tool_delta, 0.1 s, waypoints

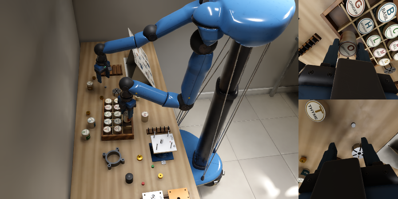R -250 1070 1252, 0 100 0, 65 0 76, 59. L -74 1050 927, 0 100 0, -78 0 63, 42. Base. Camera 2017, 3 71 71, 100 -5 0

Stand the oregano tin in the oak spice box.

R500500500500499498500 L493507500500500499491
